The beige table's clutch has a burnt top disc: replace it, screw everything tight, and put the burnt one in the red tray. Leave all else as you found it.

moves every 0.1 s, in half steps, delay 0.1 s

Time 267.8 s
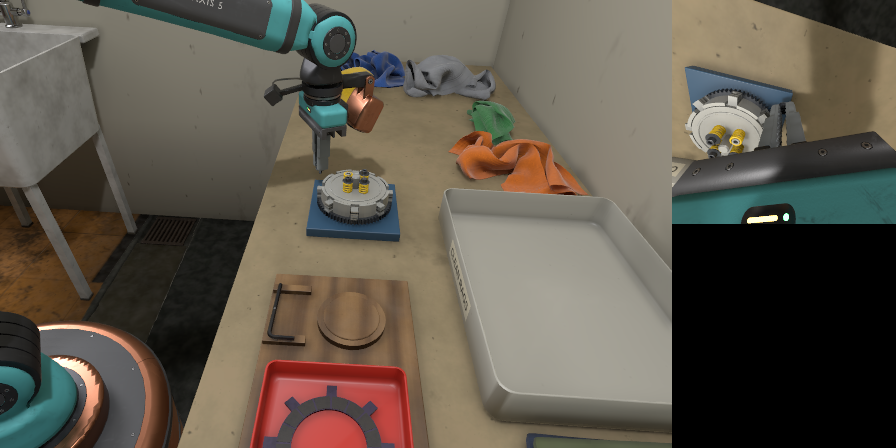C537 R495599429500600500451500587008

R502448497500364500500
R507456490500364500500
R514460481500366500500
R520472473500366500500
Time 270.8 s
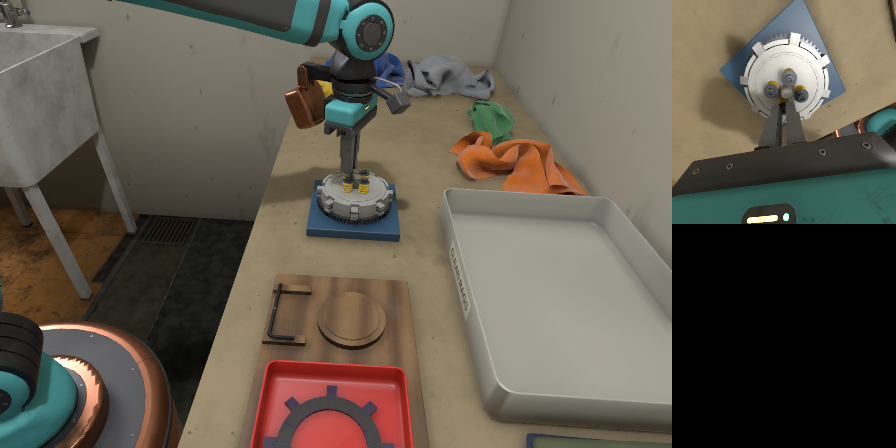C537 R508593415500600500448500414008

R500500500500638500500
R500500500500638500500
R500500500500638500500
R498500499501638498500
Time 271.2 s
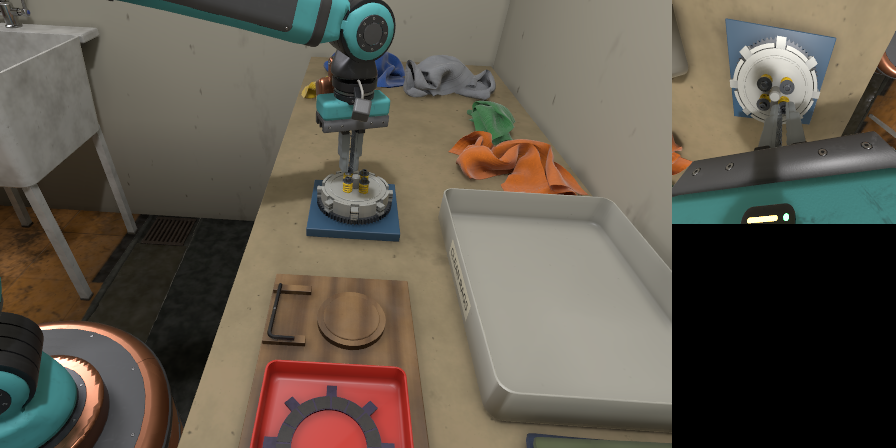C537 R508593415499600500401499488008

R498500498500638498500
R500500498500638498500
R499500498500638500500
R499500498500640500500
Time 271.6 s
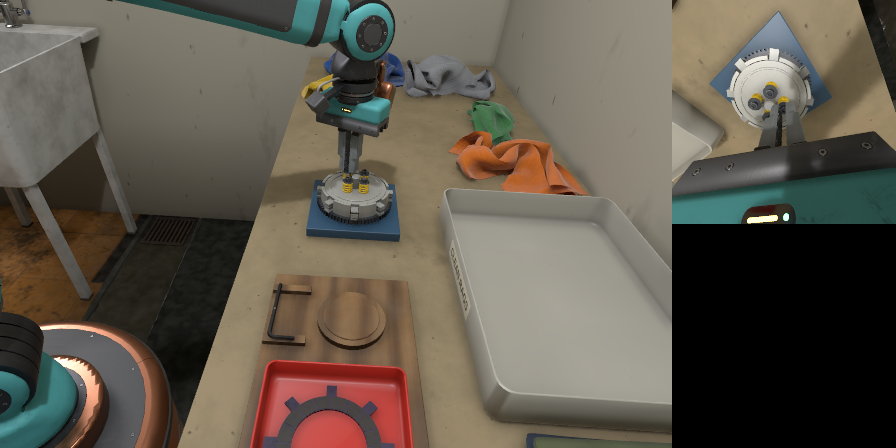C537 R508593415500600500423500564008

R499500498500640500500
R498500499498638499500
R498500499498638499500
R498500499498638499500
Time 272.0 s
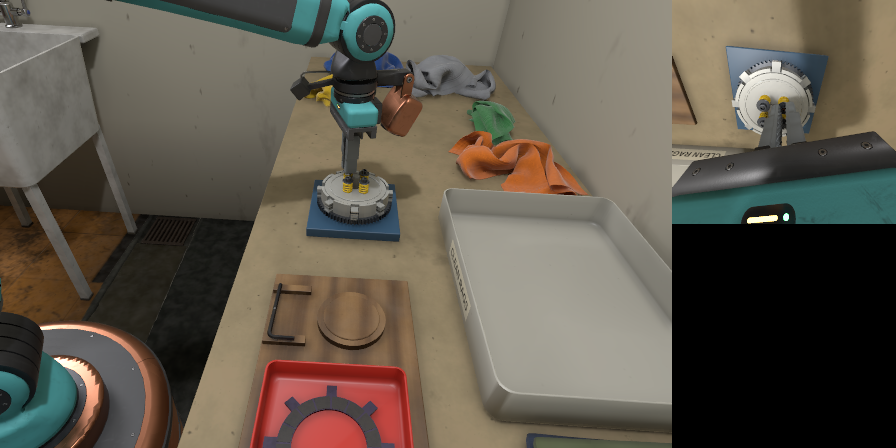C537 R508593415500600500493500600008

R498500498500638500500
R498500498500638500500
R499500498500638500500
R499500498498638501500
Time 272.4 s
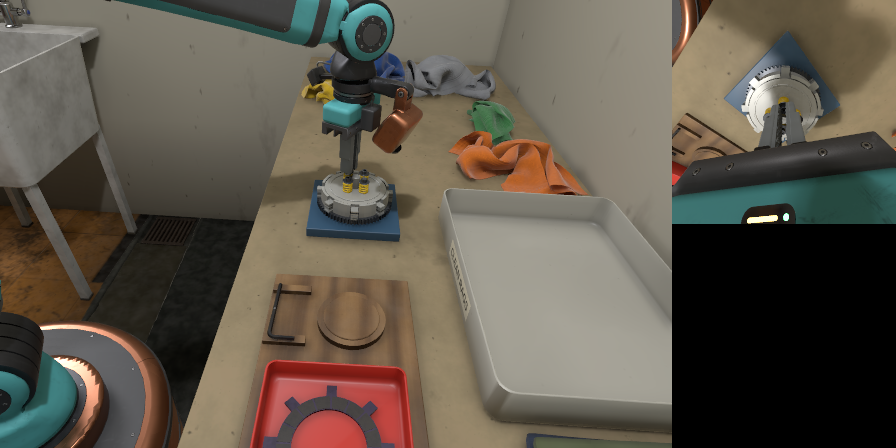C537 R508593415500600500560500580008

R499500499499638501500
R498500499500638500500
R498500499500638500500
R498500500500638500500
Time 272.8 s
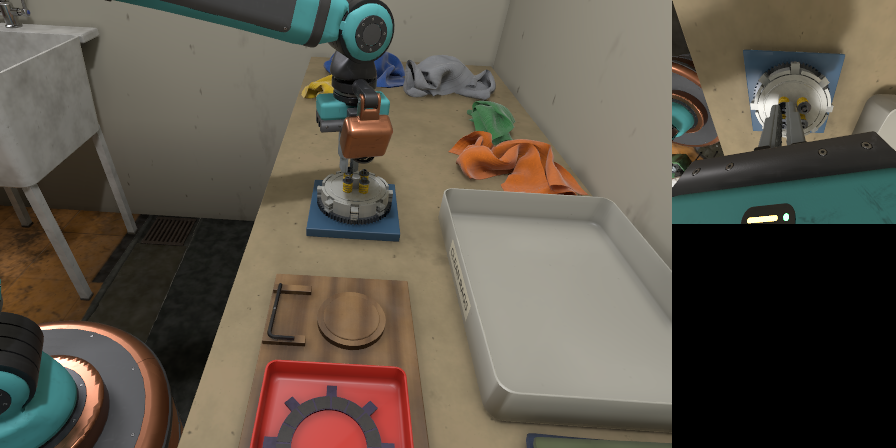C537 R508593415500600500600500502008

R498500500500638500500
R498500500500638500500
R499500498500618500500
R499500498501576502500
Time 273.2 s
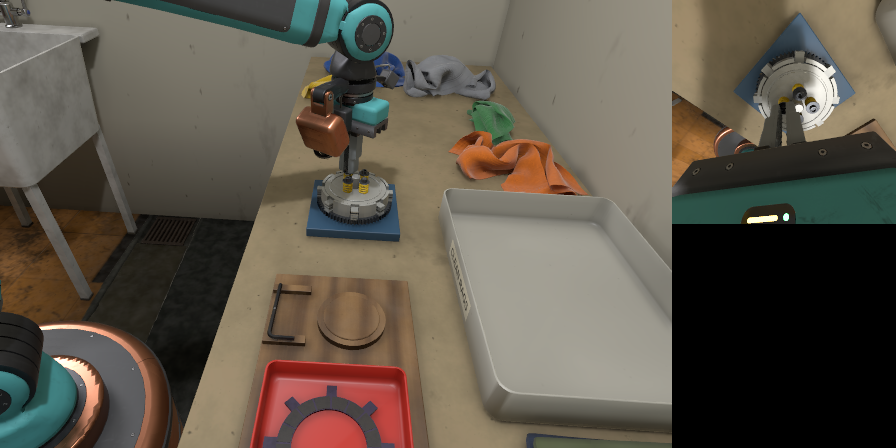C537 R508593415500600500572500430008

hold
R498500499500510500500
hold
hold
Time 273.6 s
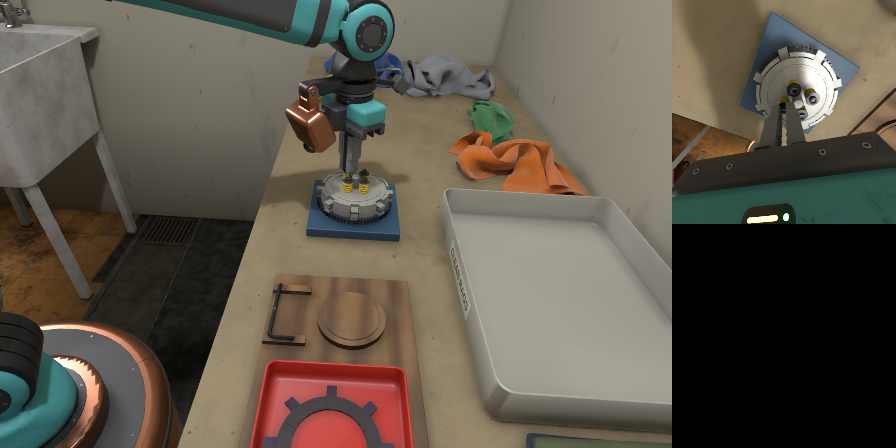C537 R508593415500600500560500420008

R498500499500454500510
R500500500500408500506
R500500500500372500500
R499496498500364500500
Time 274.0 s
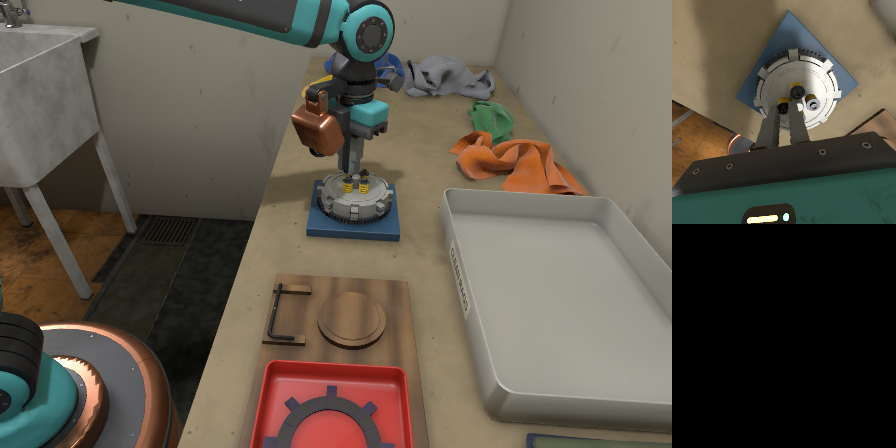C537 R508594415500600500581500442014

R497496499500362500500
R497496499500362500500
R498498500500360498500
R498498500500362498500
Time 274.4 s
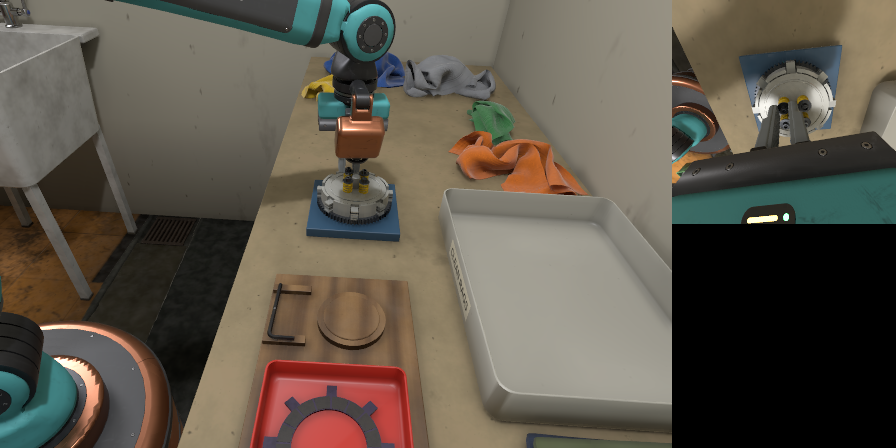C537 R508593415499600500598501518014

R498498499501362498500
R498496499500362500500
R498498499500362500500
R499498498500362500500
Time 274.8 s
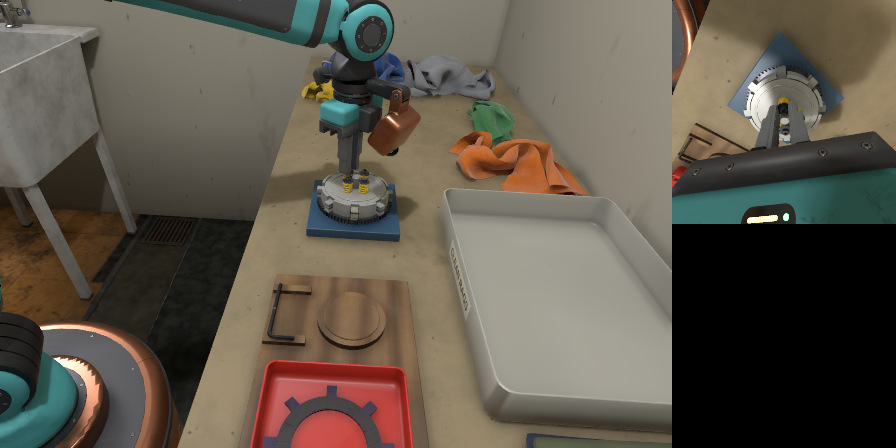C537 R508593415500600500554500584014

R499498498502362499500
R499496498502360499500
R498496498500360500500
R498498500500362500500
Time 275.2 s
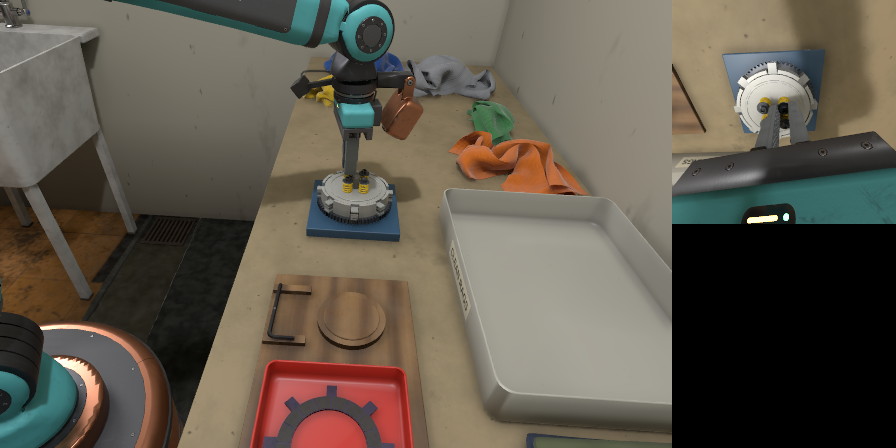C537 R508593415500600500476500597014

R498498499500362500500
R498498499500362500500
R499498499500362500500
R497498500500362500500
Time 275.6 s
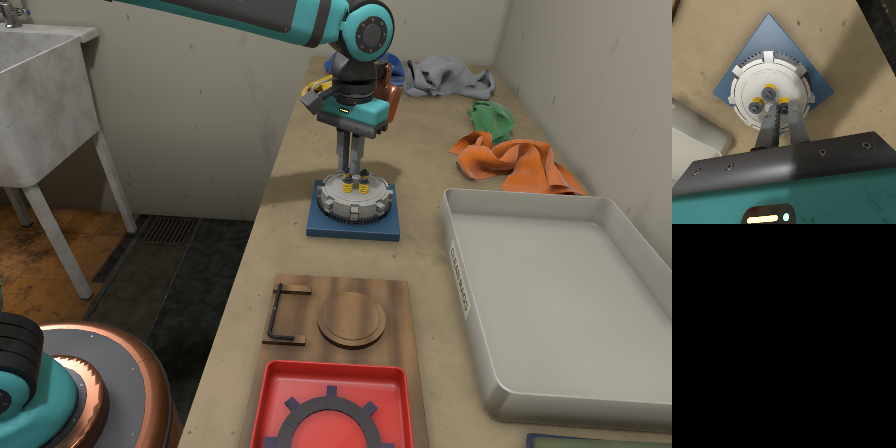C537 R508593415500600500408500540014

R498498501500362500500
R498498500500362500500
R500496500500362500500
R498496498500362502500
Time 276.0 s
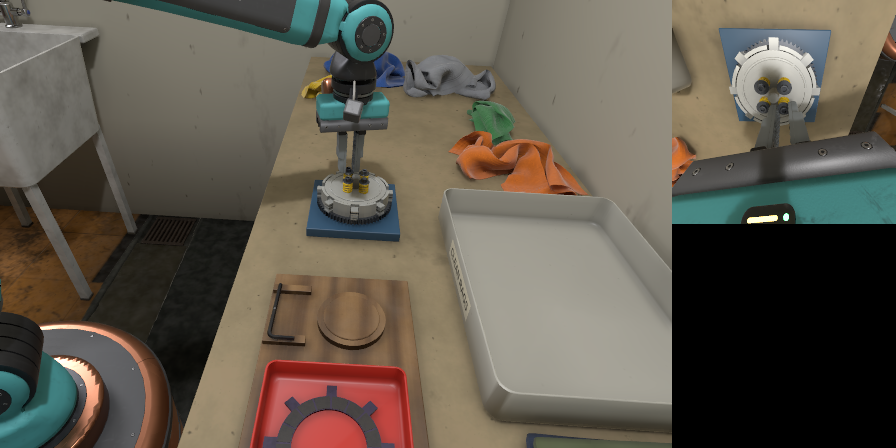C537 R508593415500600500408500461014

R499498497499364502500
R498498499500374500500
R500498500500438500500
R498498501500520500486
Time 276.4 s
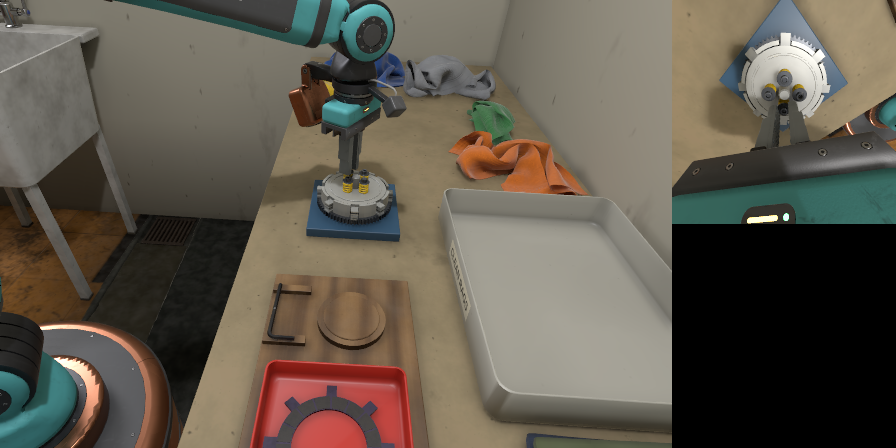C537 R508593415500600500455500411014

R497498499500590500500
R497498499500624500500
R497498500500636500500
R498498499500640500500
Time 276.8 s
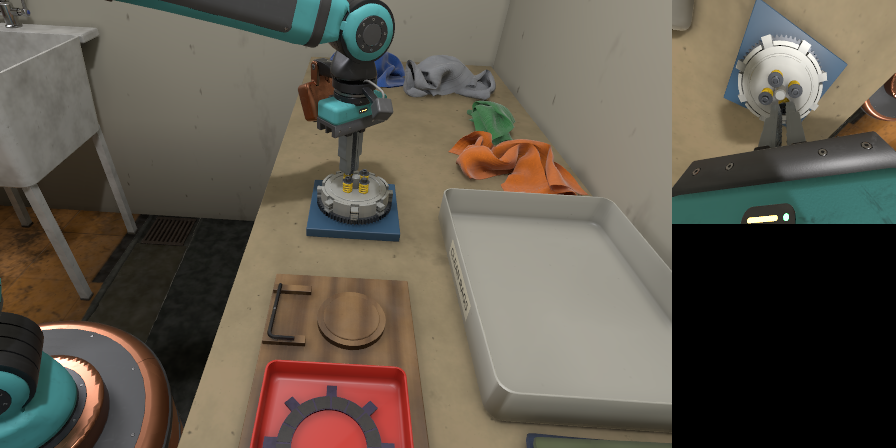C537 R508593415500600500418500443008

R498498499500640500500
R498498499500640500500
R498498500500638498500
R500498500500638498500
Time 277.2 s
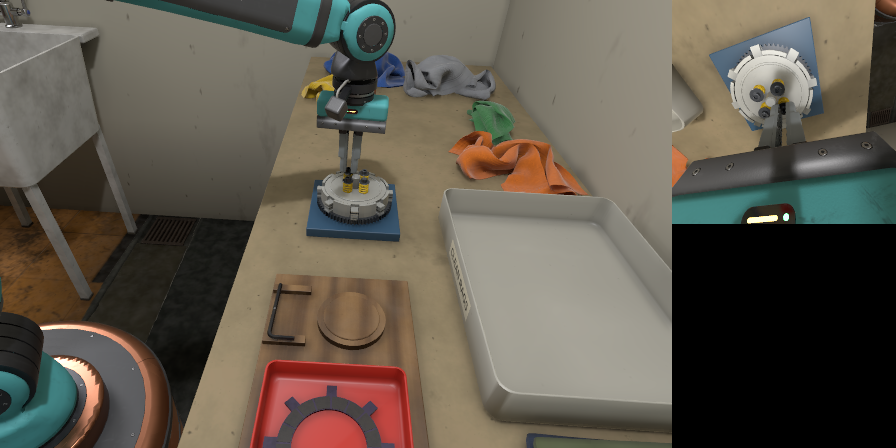C537 R508593415499600500402499522008

R500498500499638498500
R500498500500638500500
R500498500500638500500
R500498500501638498500
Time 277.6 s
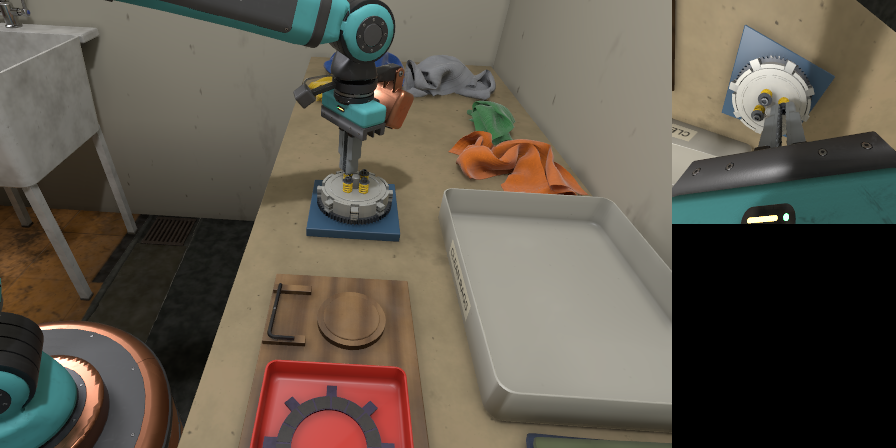C537 R508593415499600500457500590008

R500498500499638497500
R500498500499640498500
R500498498498640500500
R500498498500638500500
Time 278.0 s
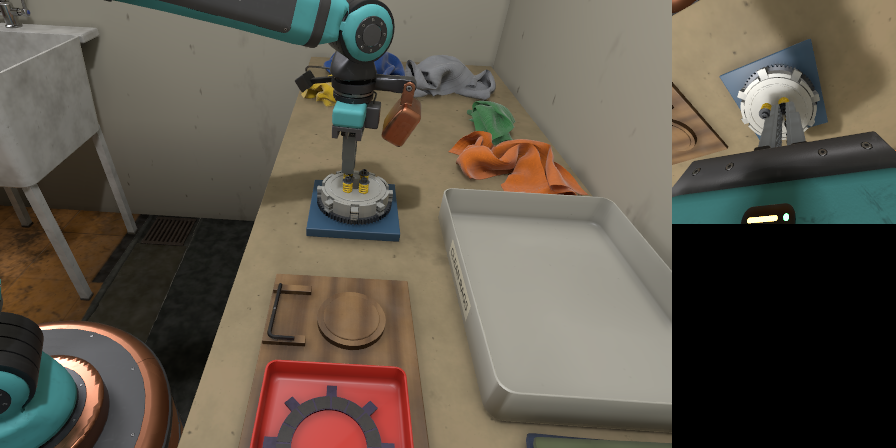C537 R508593415500600500527500596008

R499498498500638500500
R499498498499638498500
R500498497497638500500
R499498497500638500500
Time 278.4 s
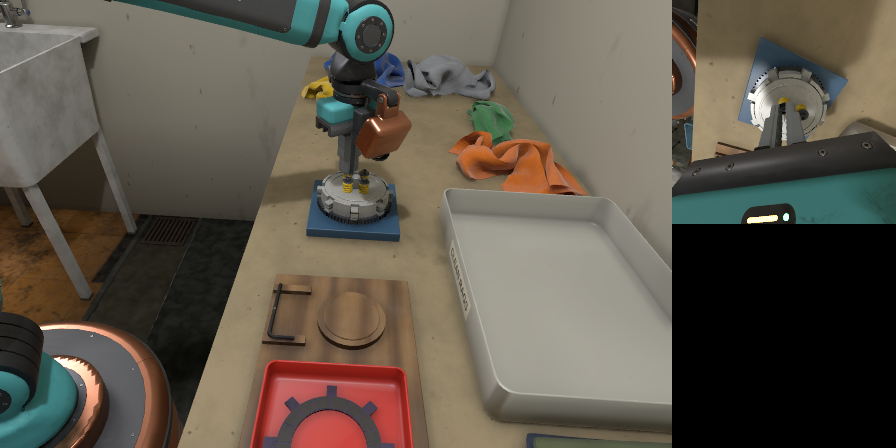C537 R508593415500600500588500547008

R499498497500638500500
R498498498500640500500
R500498498498640502500
R500498498498638502500
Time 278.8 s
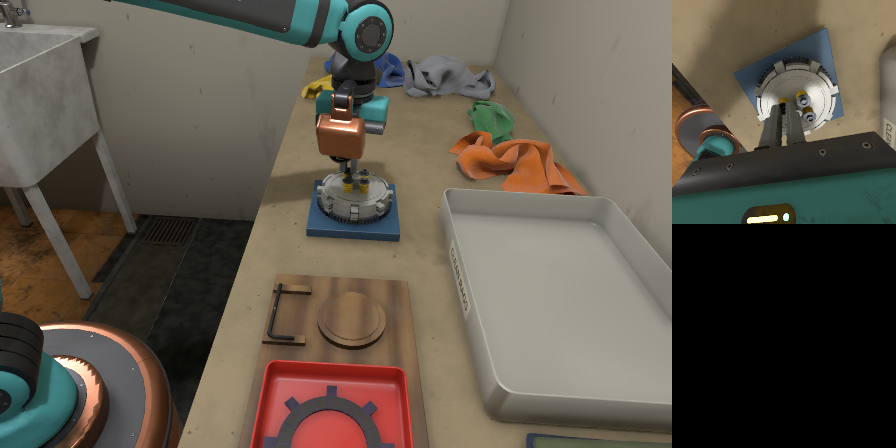C537 R508593415500600500591500458008

R499498498500610500500
R499498498500566500500
hold
hold
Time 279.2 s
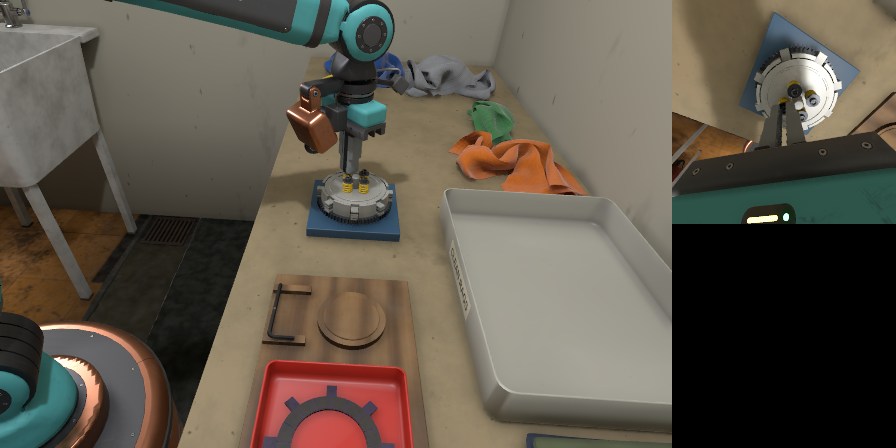C537 R508593415500600500561500421008

hold
R498498499500492500510
R498498499500456500506
R498498499500412500500
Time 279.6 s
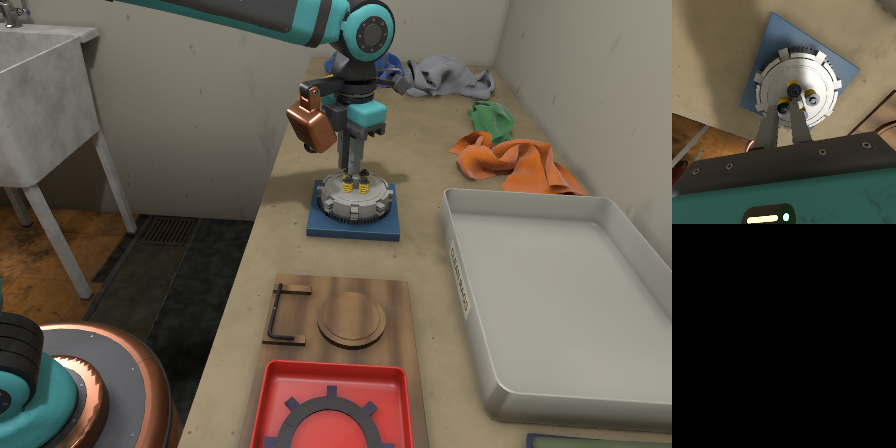C537 R508593415500600500562500422016

R498498499500378500500
R499498498500364500500
R497498499500362500500
R497496499502362499500
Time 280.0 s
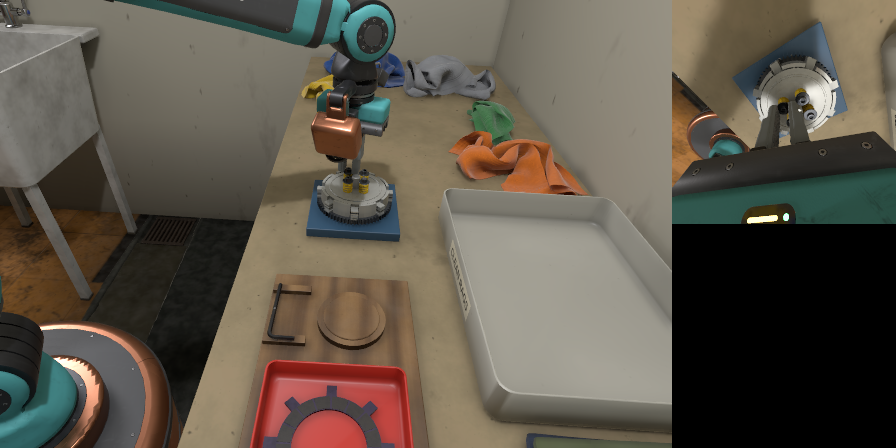C537 R508594415500600500598500478014

R498496500502362498500
R498496500500362498500
R498498499501362498500
R498498499500362500500
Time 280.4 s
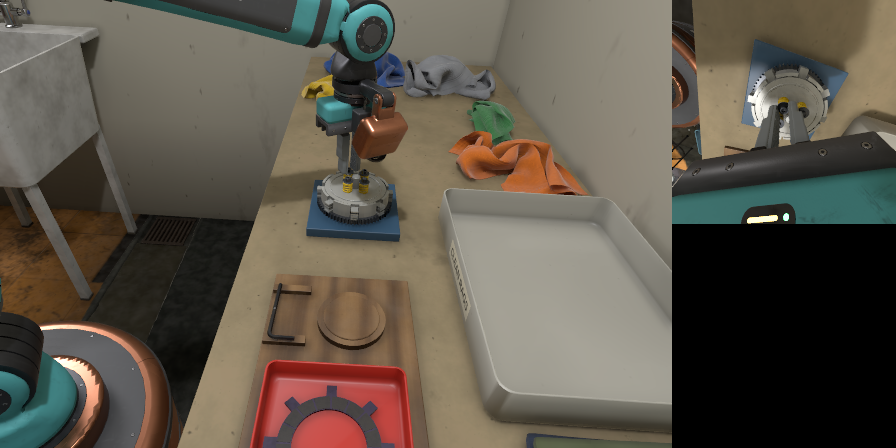C537 R508593415500600500577500564014

R498498499500362500500
R499498498500360500500
R497498499500360500500
R498498499502362499500
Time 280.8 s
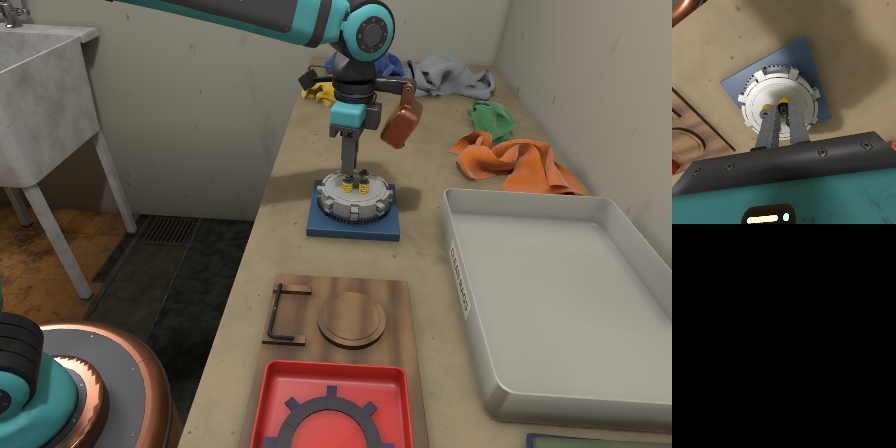C537 R508593415500600500516500599014

R498498500502362500500
R500498500502362500500
R498498499500362500500
R498498499500362500500
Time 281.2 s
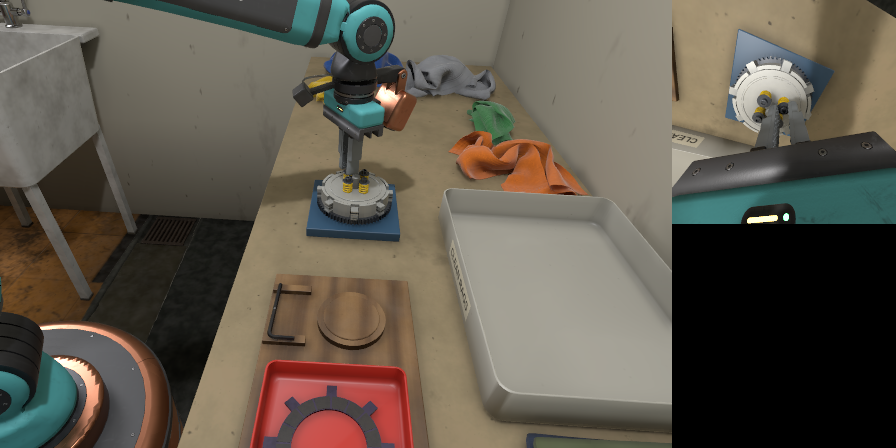C537 R508593415500600500440500580014

R499496499501362499500
R499496498502362499500
R499496498500362500500
R498498498500360500500
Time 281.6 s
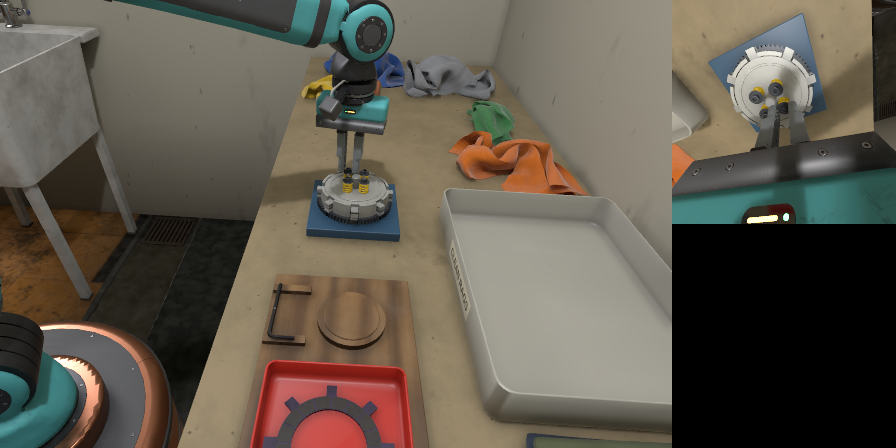C537 R508593415500600500400500501014

R498498500500360500500
R498498500500362500500
R498498499500366500500
R498498499500376500500
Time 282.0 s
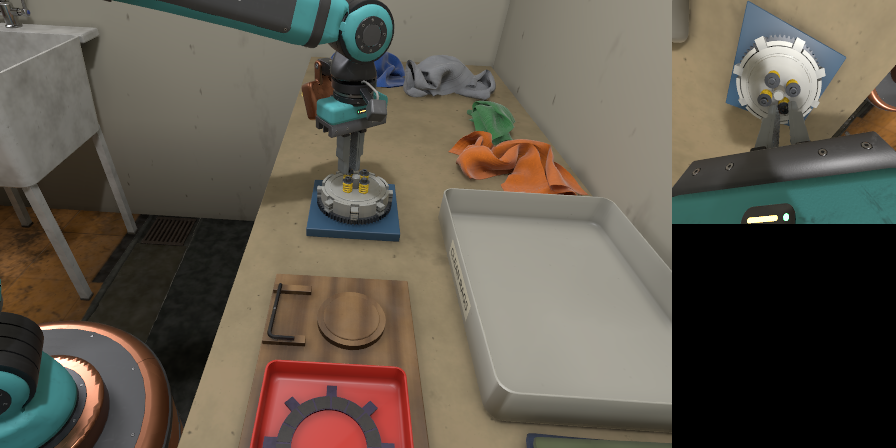C537 R508593415500600500424500435014

R499498499500438500500
R500498500500520500486
R500498500500590500500
R498498501500624500500
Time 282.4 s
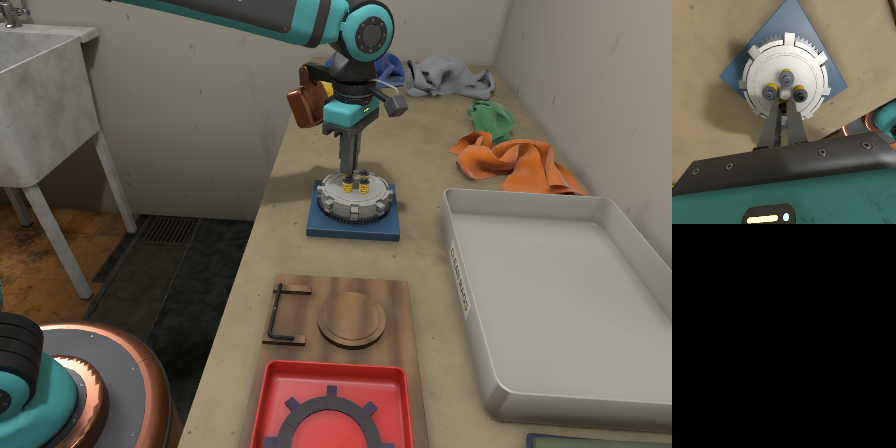C537 R508593415500600500444500417008

R497498500500636500500
R498498499500638500500
R498498499500640500500
R498498499500640500500
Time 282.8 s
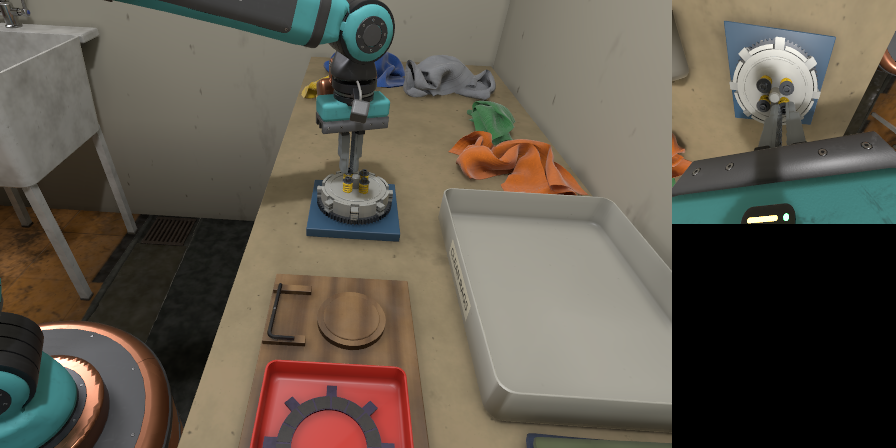C537 R508593415500600500402500481008

R500498500500638500500
R500498500500638500500
R500498500500638500500
R500498500499638498500
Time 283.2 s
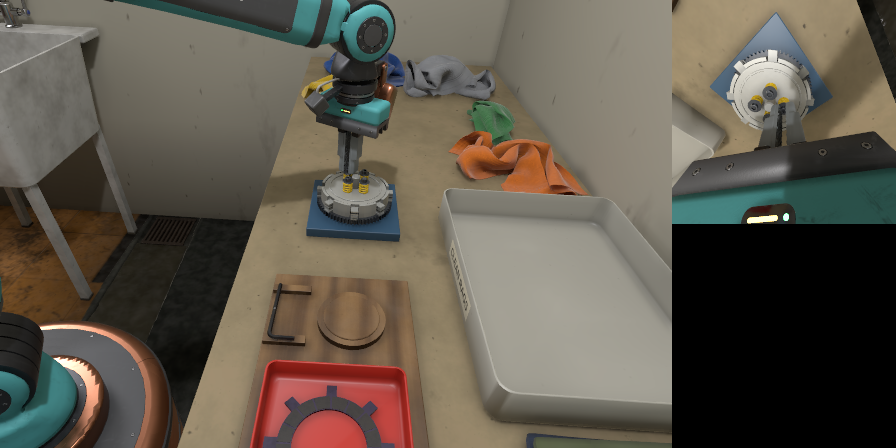C537 R508593415499600500419499558008

R500498500499638498500
R500498500500638497500
R500498500499640497500
R500498500499640498500
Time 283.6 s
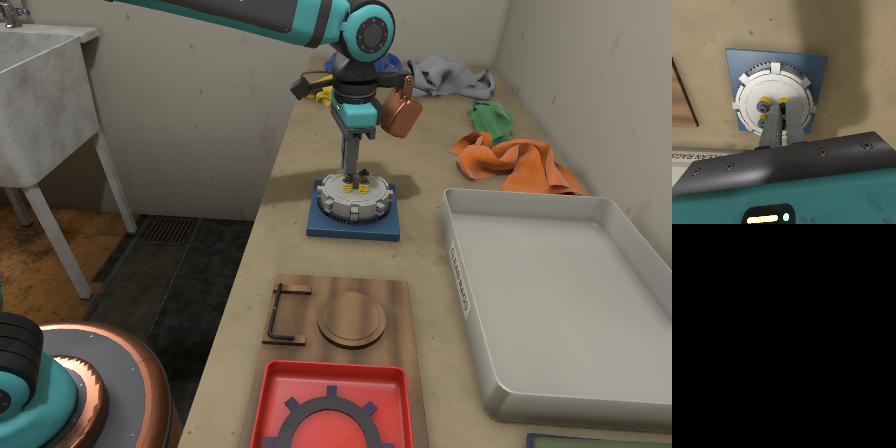C537 R508593415500600500486500599008

R500498498500638500500
R500498498500638500500
R499498498500638500500
R499498498499638498500
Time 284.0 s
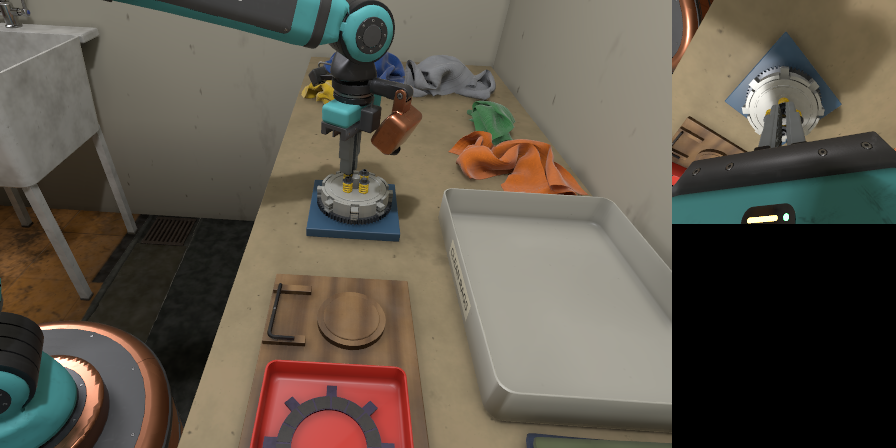C537 R508594415500600500563500578008

R499498499499638499500
R499498497500638500500
R499498497499640502500
R498498498500640502500
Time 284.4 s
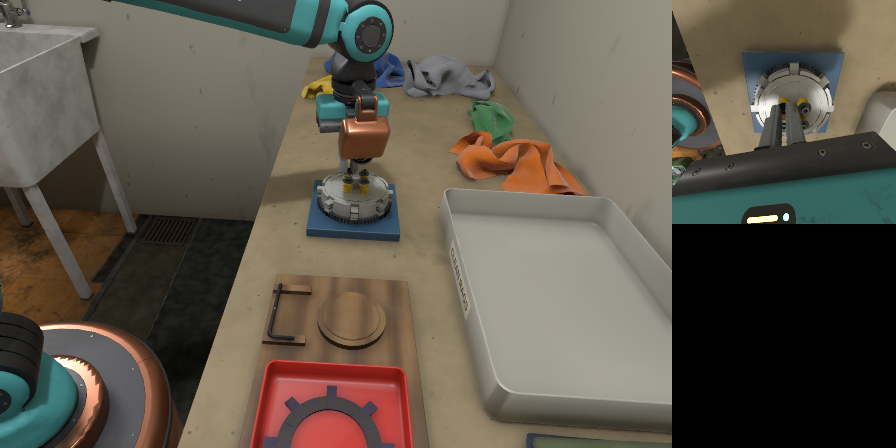C537 R508594415500600500600500498008

R500498498498638500500
R500498498498638500500
R499498498500610500500
R499498498500566500500
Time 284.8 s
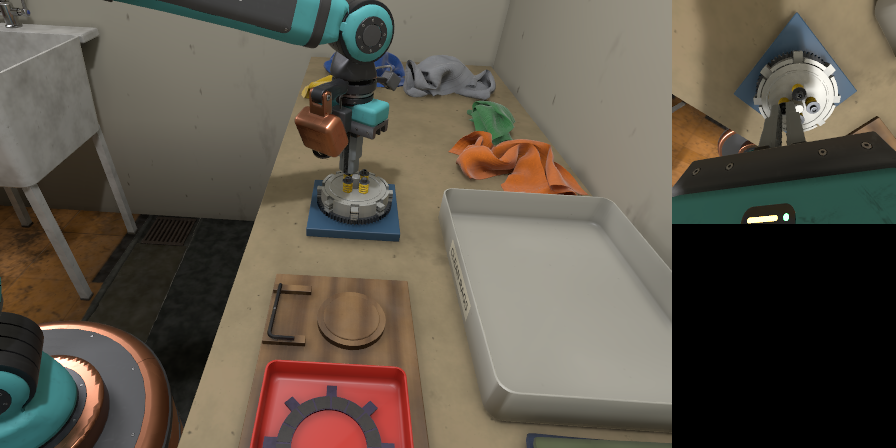C537 R508594415500600500575500433008

R499498499500526500500
hold
hold
R498498499500494500510
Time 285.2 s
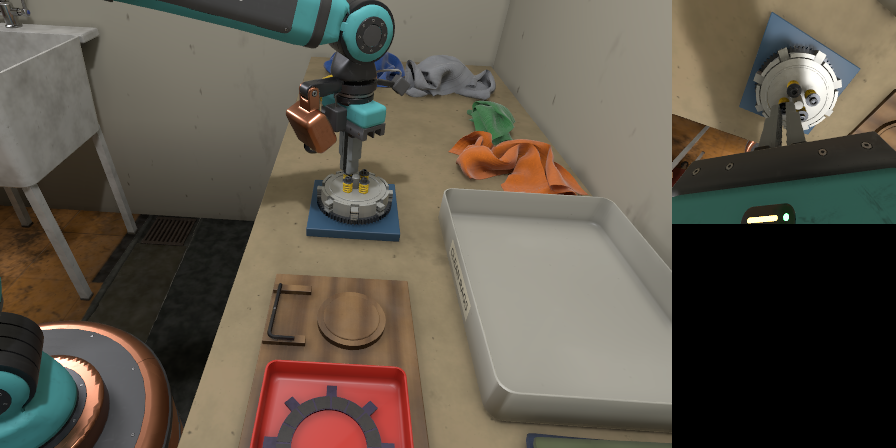C537 R508594415500600500560500420008

R498498499500456500506
R498498499500412500500
R498496499500378500500
R499496498500364500500
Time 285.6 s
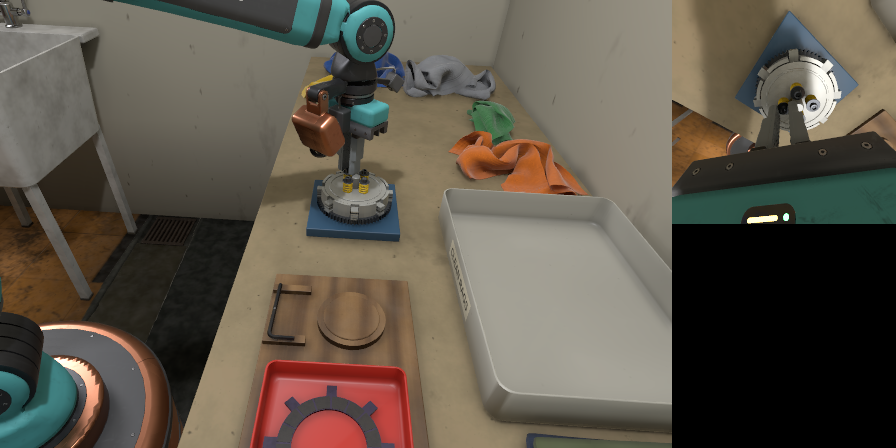C537 R508594415500600500581500442014

R497496499500362500500
R497498499500360500500
R498498500500362500500
R498498500502362498500
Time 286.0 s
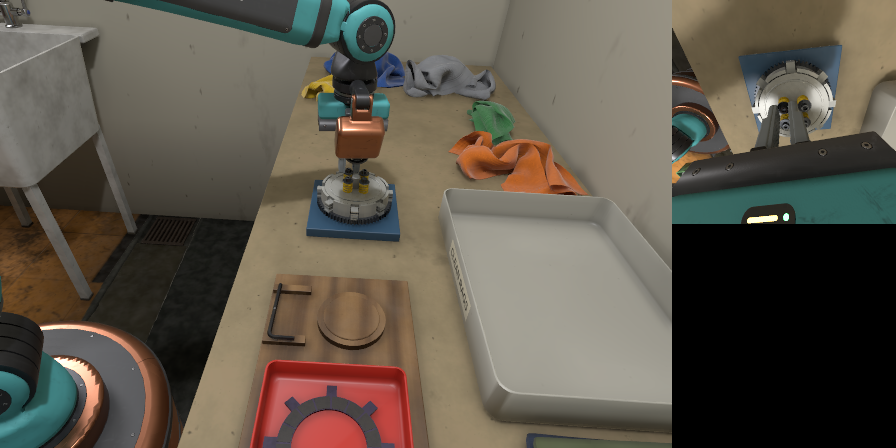C537 R508593415500600500598500519014

R498496499502362499500
R498496499501362498500
R498496499500362500500
R499498498500362500500
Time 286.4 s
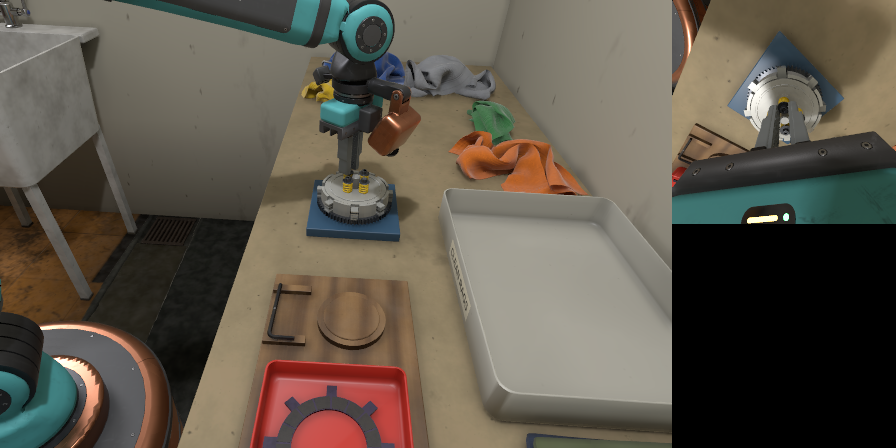C537 R508593415500600500554500584014

R499498498500360500500
R498498499502360499500
R498498500500362500500
R498498500500362500500
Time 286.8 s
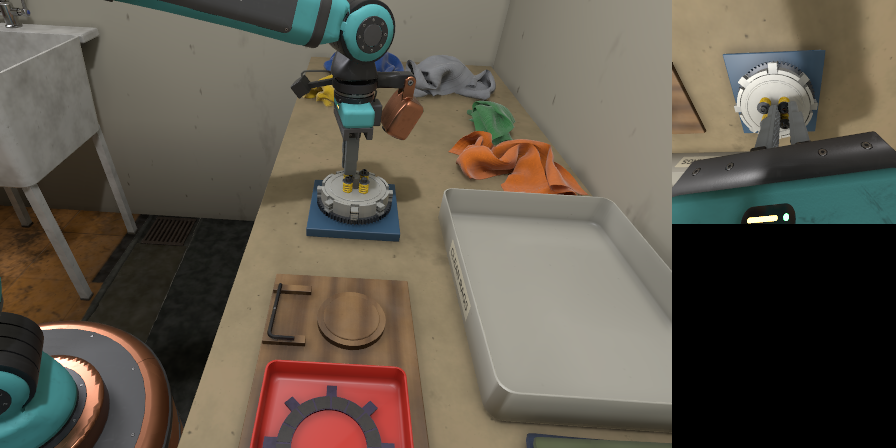C537 R508593415500600500476500597014

R500498500500362500500
R498498499503362499500
R499498499503362500500
R499498498502362499500
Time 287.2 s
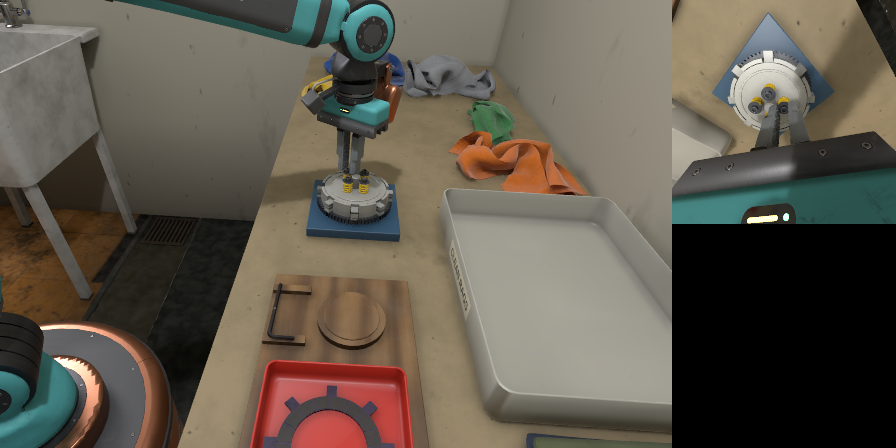C537 R508593415500600500413500549014

R499496498500362500500
R498498500500362500500
R498498500500360500500
R498498500500362500500
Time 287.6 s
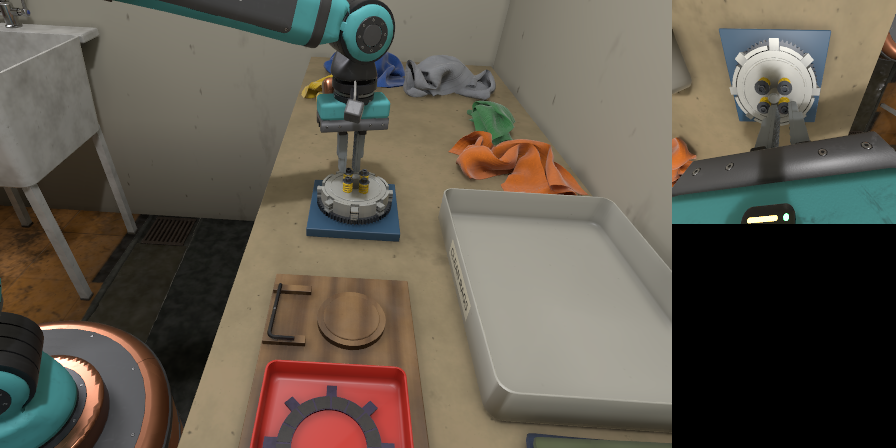C537 R508593415500600500408500461014

R498498499500364500500
R498496499500374500500
R499498499500438500500
R499498498500520500486
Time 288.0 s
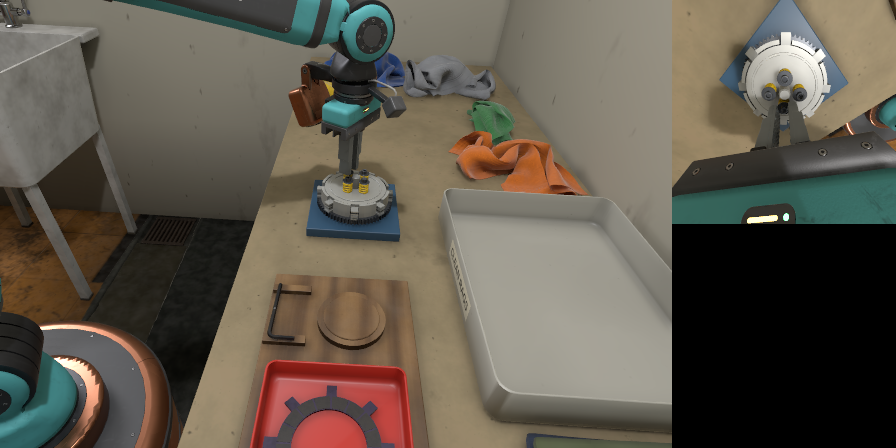C537 R508593415500600500455500411014

R497498499500592500500
R497498499500626500500
R497498500500636500500
R498498499500638500500
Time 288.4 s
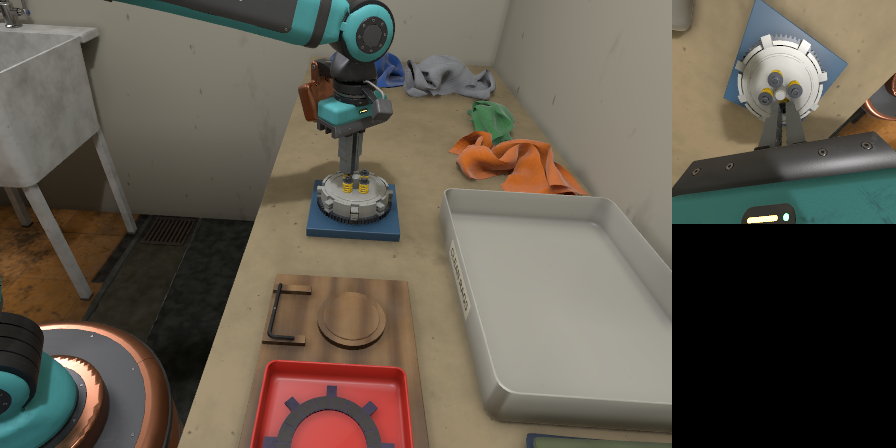C537 R508593415500600500417500444008

R498498499500638500500
R498498499500638500500
R500498500500638500500
R500498500500638500500
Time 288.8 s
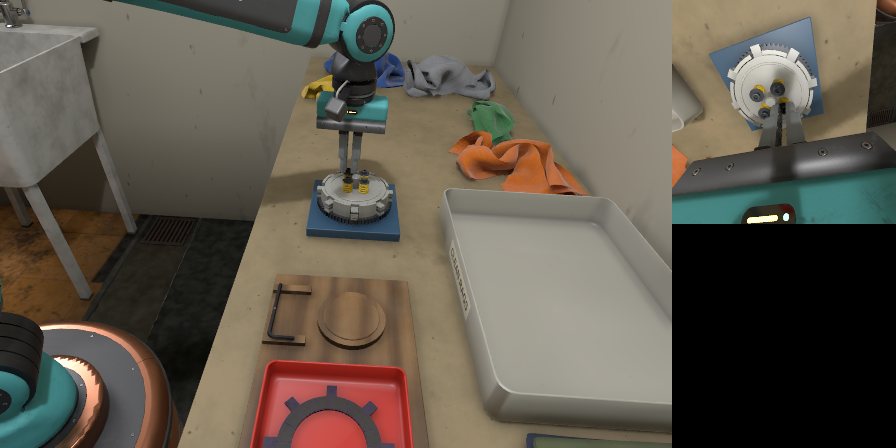C537 R508593415500600500405500531008

R500498500500640500500
R500498500499640498500
R500498500499640498500
R500498500498638499500
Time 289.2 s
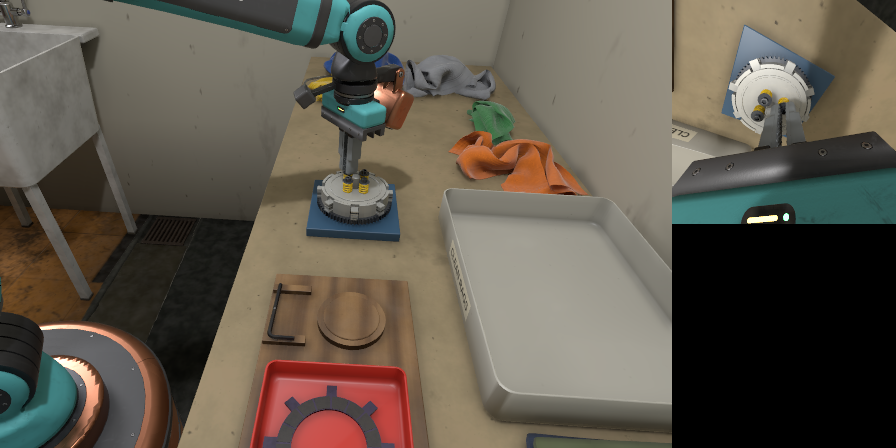C537 R508593415499600500449500586008

R500498500501638498500
R500498500500638498500
R500498498500638498500
R500498498498638500500
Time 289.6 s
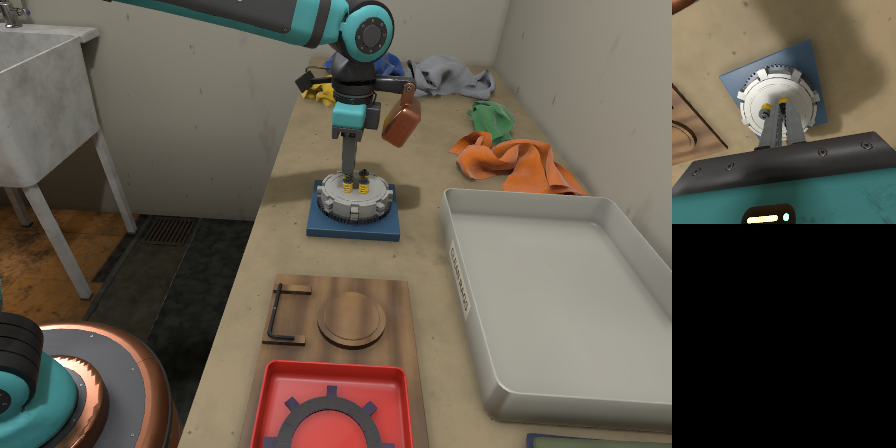C537 R508594415500600500527500596008

R499498498498638501500
R499498498498638501500
R500498497500638500500
R499498497498638499500
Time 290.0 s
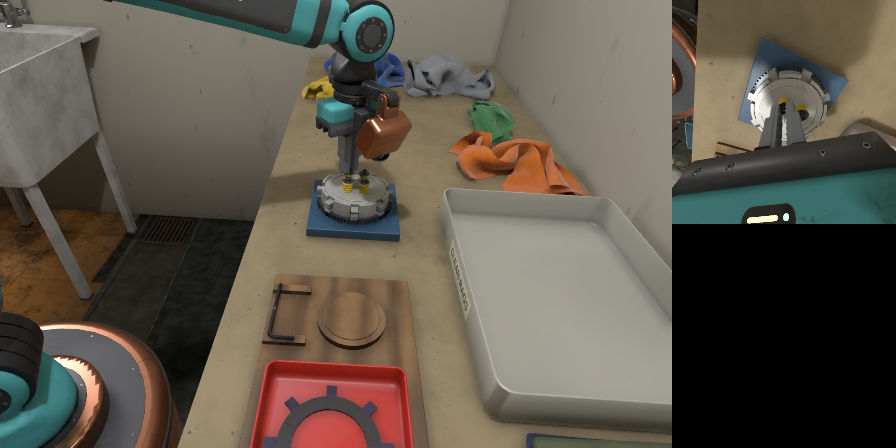C537 R508594415500600500588500547008

R499498497498640499500
R498498498498640500500
R498498498500638500500
R500498498500638500500
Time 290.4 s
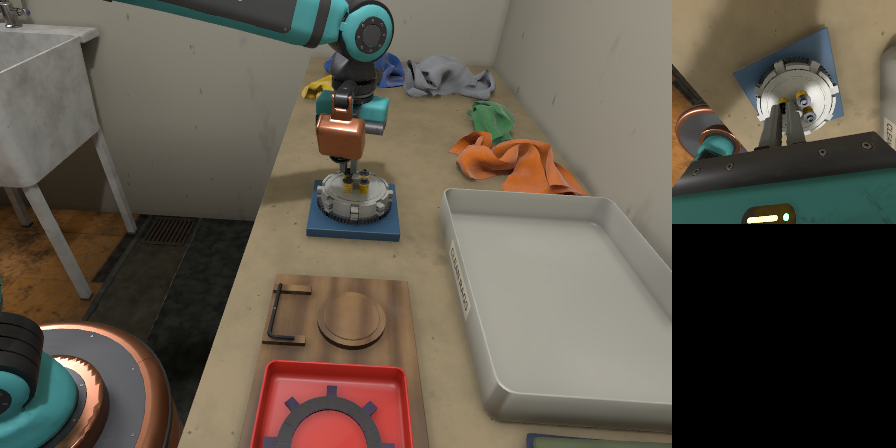C537 R508594415500600500595500468008

R499498498500610500500
R499498498500566500500
R499498499500526500500
hold
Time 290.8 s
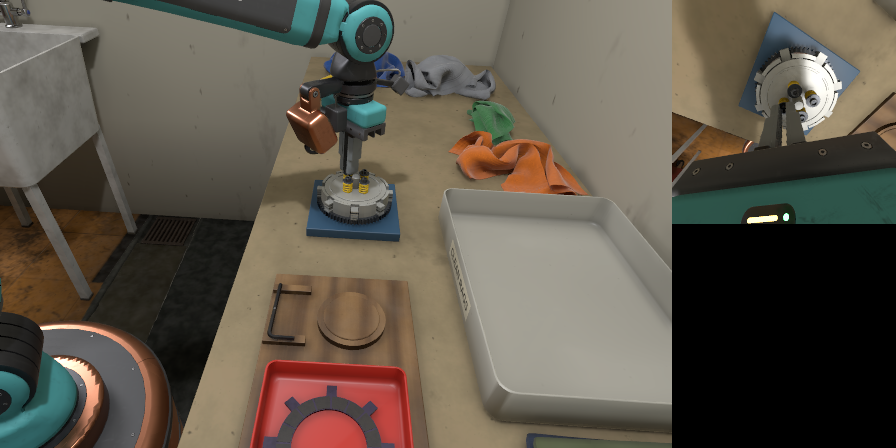C537 R508594415500600500561500421008

hold
R497494498500498500510
R495470494502480501505
R491448486503456502500
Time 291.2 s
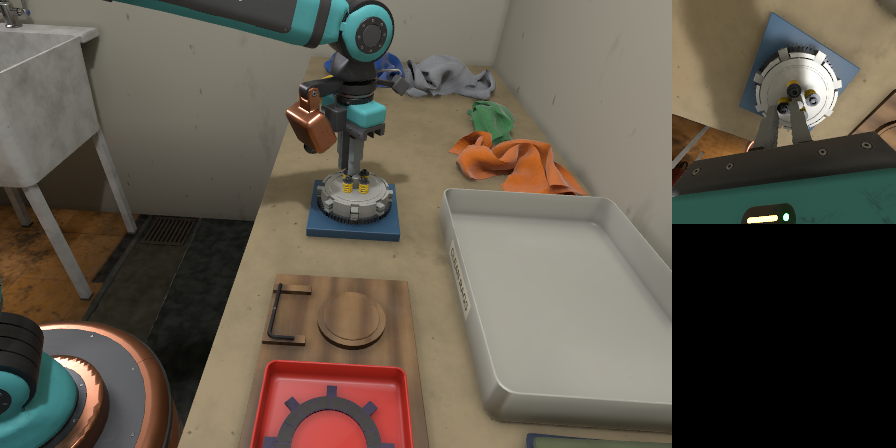C537 R508593415500600500562500422013

R478444460503424505500
R466462433505398507500
R457480413504382507500
R452492407504376510500
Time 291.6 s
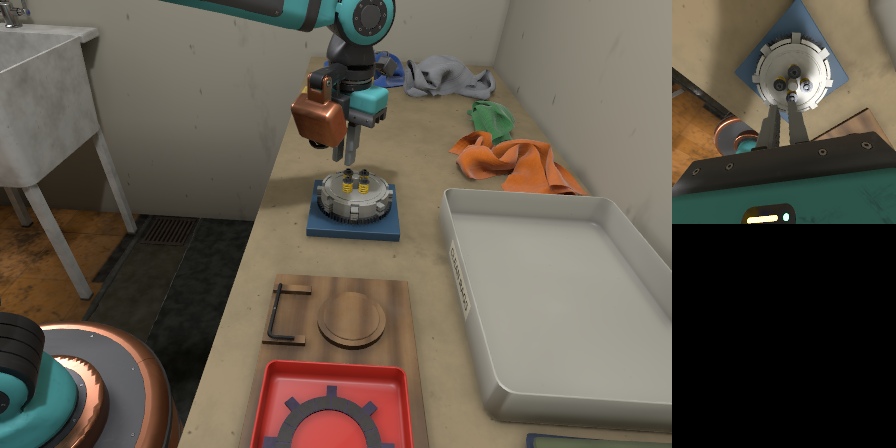C537 R505586408497600501589504455013

R451496403500372511500
R450496402498370511500
R449498398496368510500
R450496397495368507500
